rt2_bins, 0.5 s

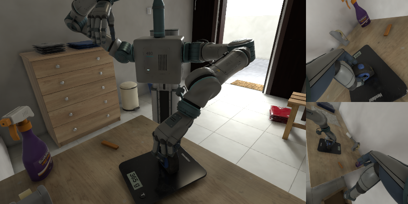R 416 -119 355, 0 0 -100, 100 9 0, 93, tips 15 -10 122, 21 103 119, 4 105 123, -13 105 119, -28 101 98. L 669 147 64, 0 1 -100, -67 74 1, 28, tips 15 -23 122, 23 -65 123, 6 -66 123, -8 -31 77, -18 -32 69. Camera 1074 223 429, -87 -24 -43, -24 97 -4

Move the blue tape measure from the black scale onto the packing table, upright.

0 128 128 128 128 128 128 0 128 128 128 128 128 128 128 128 128 128 128 128 128 128 128 110 110 146 128 128 134 225 130 115 121 127 137 125 127 137 125 128 129 124 129 129 122
